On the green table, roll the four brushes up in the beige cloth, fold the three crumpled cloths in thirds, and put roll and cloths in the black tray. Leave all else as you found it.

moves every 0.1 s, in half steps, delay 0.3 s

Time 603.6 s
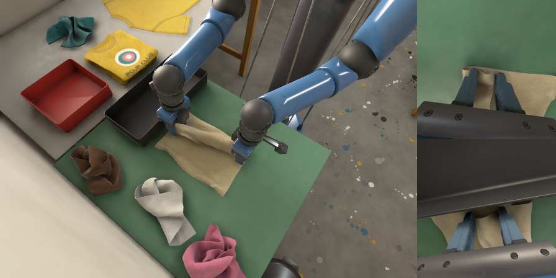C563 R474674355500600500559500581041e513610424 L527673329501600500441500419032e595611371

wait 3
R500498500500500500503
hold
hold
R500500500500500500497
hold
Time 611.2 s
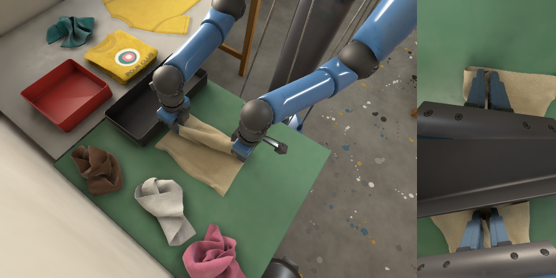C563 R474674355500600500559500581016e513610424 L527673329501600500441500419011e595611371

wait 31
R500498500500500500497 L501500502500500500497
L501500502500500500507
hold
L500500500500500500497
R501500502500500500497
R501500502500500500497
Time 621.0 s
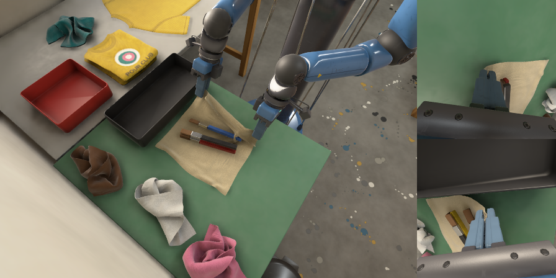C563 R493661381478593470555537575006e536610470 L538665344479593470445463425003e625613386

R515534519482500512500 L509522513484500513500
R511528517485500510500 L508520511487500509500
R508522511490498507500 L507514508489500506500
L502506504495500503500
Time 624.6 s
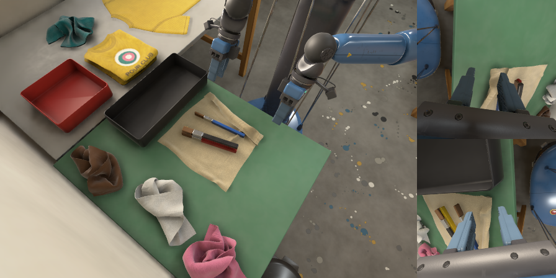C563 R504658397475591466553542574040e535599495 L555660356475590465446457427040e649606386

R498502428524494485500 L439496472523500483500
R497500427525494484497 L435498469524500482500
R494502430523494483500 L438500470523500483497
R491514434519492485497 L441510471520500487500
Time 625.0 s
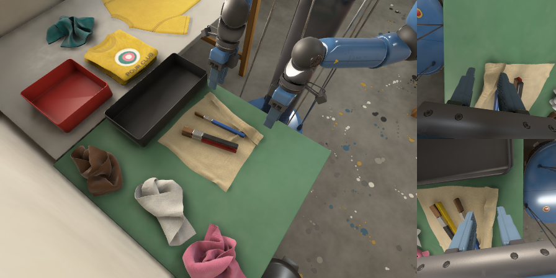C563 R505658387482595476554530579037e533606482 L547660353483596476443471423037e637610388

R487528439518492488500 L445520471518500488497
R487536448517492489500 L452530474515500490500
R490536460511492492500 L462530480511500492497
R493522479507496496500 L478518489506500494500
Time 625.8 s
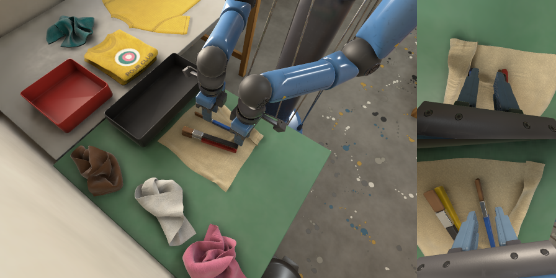C563 R501667364500600500548500588031e524613440 L526667342500600501441501420025e598612375

L500500500
hold
R499500498
R500500500
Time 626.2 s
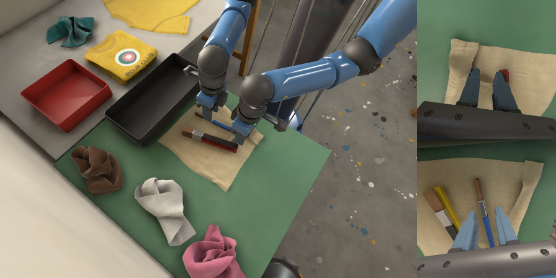C563 R501666364500600500548500588031e524614441 L527667342500600500441500420025e599612376

hold
hold
hold
R499508498 L508506493500500500497
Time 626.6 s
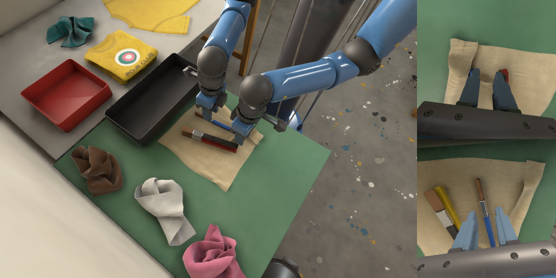C563 R501667364500600500548500588031e524614440 L526667342500600500441500420025e599612376

R499514498 L515514490
R500518500 L514520492500498500500
R500520500 L509524495499498498497
R500522500 L507534496
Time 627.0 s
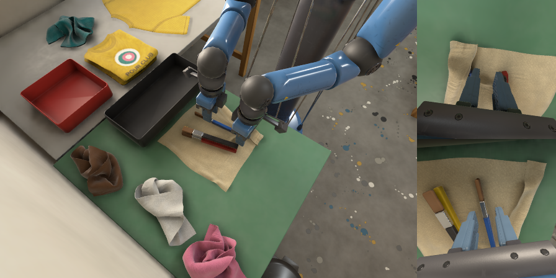C563 R501668364500600500548500588031e524613440 L528668341500600500441500420025e599613376

R499520498 L500524496500500500497
R500512500 L499512498
L501504502500500500497
hold
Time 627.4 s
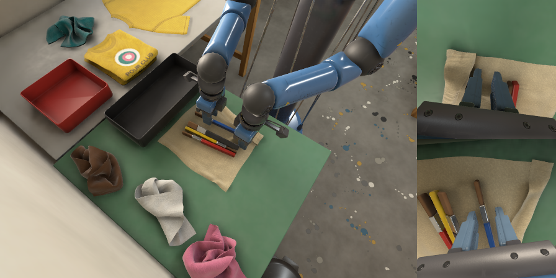C563 R501672364500600500548500588031e524614440 L529673340501600500441500419017e600613376

L501498502500500500497
R500500500
L499500498500500500497
hold
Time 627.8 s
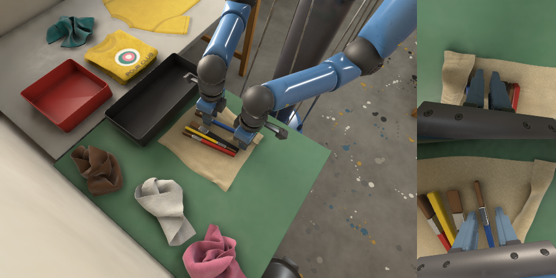C563 R501673364500600500548500588031e524614440 L529674341500600500441500419011e601613376

hold
L500502500
L501504502
L501506502
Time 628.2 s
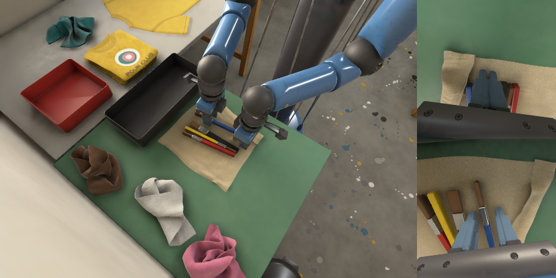C563 R501673364500600500548500588031e524614441 L529674340501600500441500419005e600613376

L500506500
L500506500
L500506500500500500497
hold
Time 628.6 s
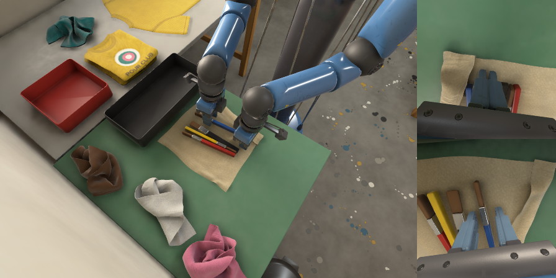C563 R501673364500600500548500588031e524614441 L529675340500600500441500419005e600613376

hold
L500504500500500500509
hold
hold
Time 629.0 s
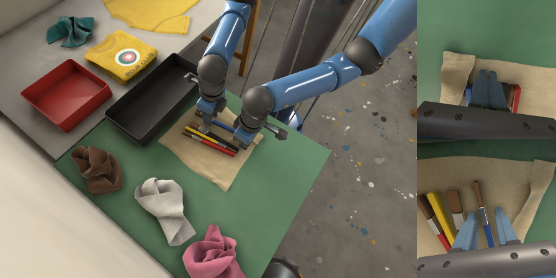C563 R501673364500600500548500588031e524613440 L529675340500600500441500419005e600613376

hold
hold
hold
R499500498499500498497
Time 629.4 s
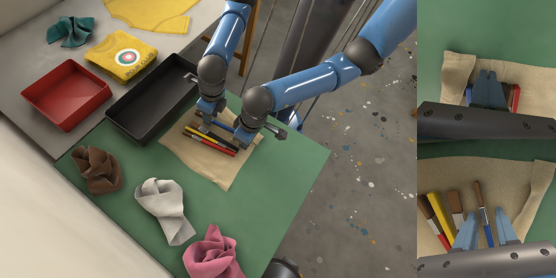C563 R501673364500600500548500588031e524614440 L529675340500600500441500419004e600613376

hold
R500500500500500500500
R500500500500500500497 L500506500
hold
R500500500500500500497
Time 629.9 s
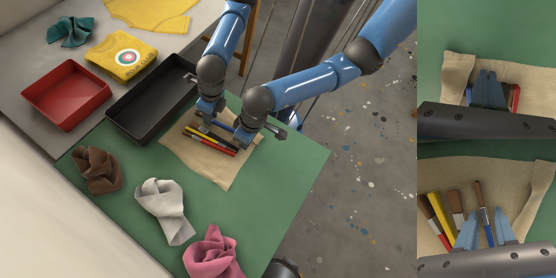C563 R501673364500600500548500588028e524613440 L529675340500600500441500419004e600613376

hold
R500500500500500500497
hold
R499500498500500500497
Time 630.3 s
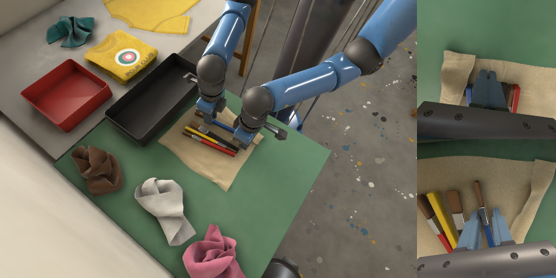C563 R501673364500600499548500588022e524613441 L529675340500600500441500419004e600613376

L501504502
R500500500500500500497
L500506500
R500498500500500500497
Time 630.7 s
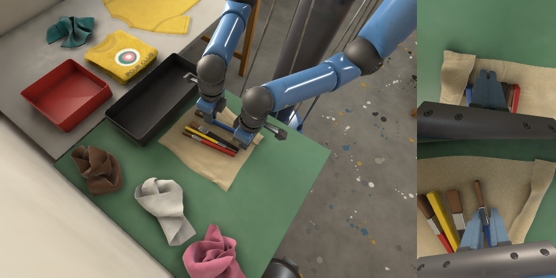C563 R501673364500600499548500588016e524614440 L529675340500600500441500419004e600613376

hold
R499500498500500500497
hold
hold
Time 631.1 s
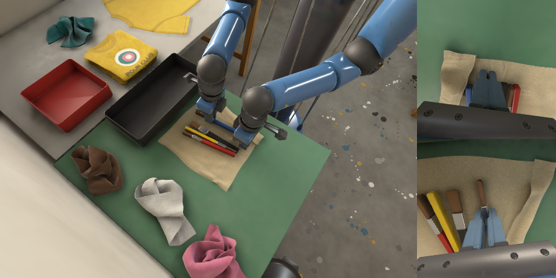C563 R501673364500600499548500588011e524614441 L529675340500600500441500419004e600613376

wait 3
R495496503
R489494506
R486496508
R484498509
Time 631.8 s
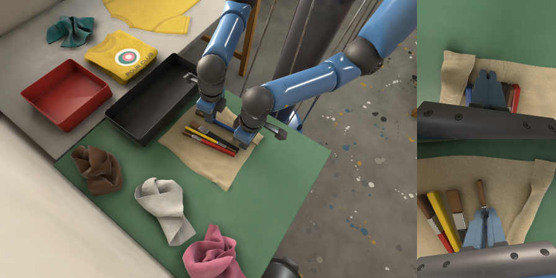C563 R501673364500600499548500588010e524614441 L529675340500600500441500419004e600613376

R484498509
R484500509
R482500510 L502504499
R484500509
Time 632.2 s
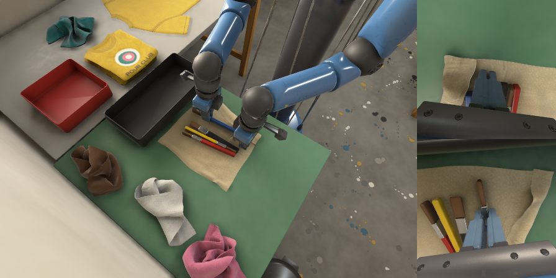C563 R498672365500600499548501587010e524614441 L529675340500600500441500419004e600613376

R488500507 L502506499
R491500505
R495500503
hold
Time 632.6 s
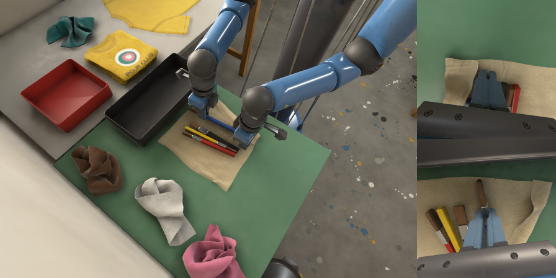C563 R495672367501600499549500587010e524614442 L529675340500600500441500419004e600613376

hold
hold
L496500509
L490494519
L490494528
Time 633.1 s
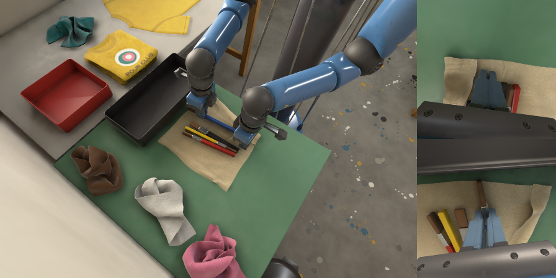C563 R494672368500600499548500587010e524614442 L529675340500600500441500419004e600613376

L497498536
L505502543
L510502547
L511500546
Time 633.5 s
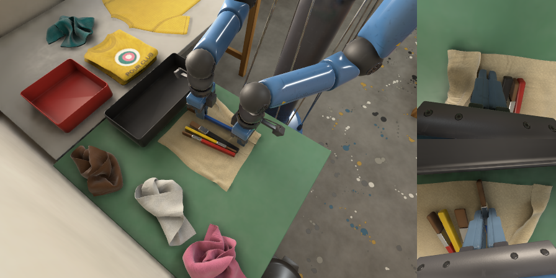C563 R494673368500600499548500588010e524614442 L527674344500600500441500419004e600613377

L512500543
L511500542
L512500543
L514500542
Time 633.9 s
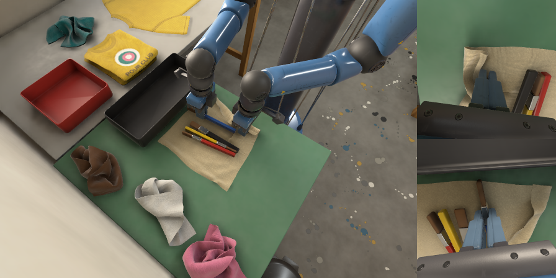C563 R494672368500600499548500588010e524614442 L530675355500600500441500419004e606613380

L514500542
L515502544
L515500544
L515500544
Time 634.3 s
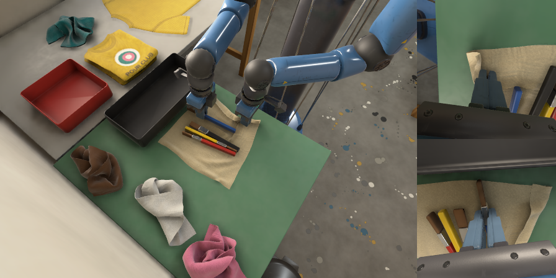C563 R494672368500600499548500588010e524614442 L532675363500600500441500419004e610614381

L517498543
L517492532
L514482517
L515470506
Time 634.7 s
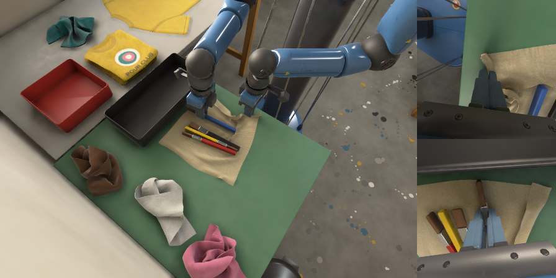C563 R494672368500600499548500588010e524614442 L535675373500600500441500419004e614614382

L515462499
L510474497
hold
hold
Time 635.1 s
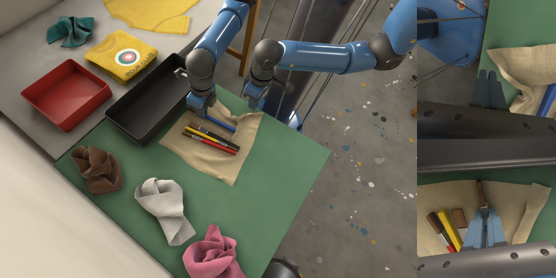C563 R494672368500600499548500588010e524614442 L539671378500600500441500419004e618613382

hold
R500492500 L507492492500500500509
R500484500 L516486484500500500520
R500480500 L523484479
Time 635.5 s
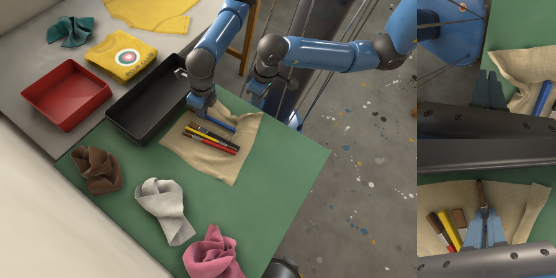C563 R494672368500600499548500588010e524614442 L540668377500600500441500419004e619613382

R500478500 L525484475500500500527
R502484499 L523486476
R503490496 L522490477500500500515
R507496487 L519492476
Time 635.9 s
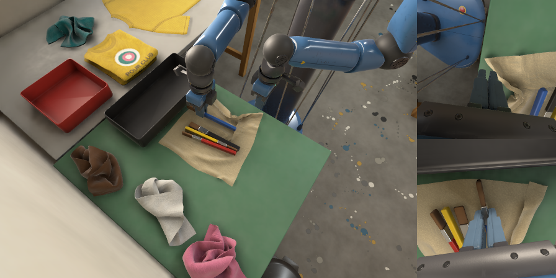C563 R494669368500600499548500588010e524614442 L544665373500600500441500419014e622613383

R513500477500502500500 L517494477500500500503
R519500469 L515494478
R523502463500504500500 L515496481
R522502465 L512498484
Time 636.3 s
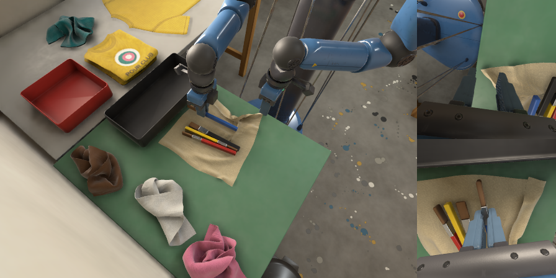C563 R495667365500600499549500587010e523613440 L549662368500600501441500419039e626613385

R517502473500502500500 L507498487
R510500485 L503498494
hold
R500500500
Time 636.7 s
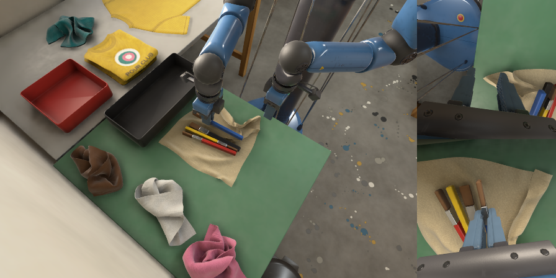C563 R499668358500600500550500586010e522613436 L551662364500600501441500419039e627612386

hold
hold
hold
L493500488500500500497
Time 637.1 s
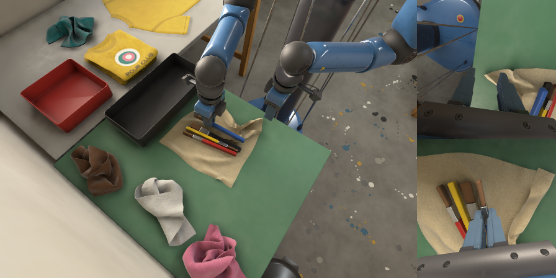C563 R500668357500600500551500586010e522613434 L551662364500600500441500419039e627612386

R498500501 L486500474
R496502502 L478500464
R496504502 L474500460497502499497
R497504504 L472498456497502499497
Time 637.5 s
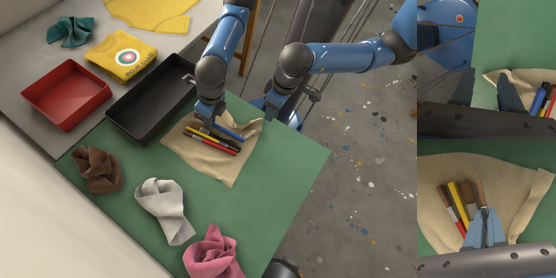C563 R500668357500600500551500586010e522613434 L550662362500600501441500419039e626612386

R497504504 L472500454
R496502502 L471500454500500500497
R495502503 L470500457
R496504505 L469504455498500501497
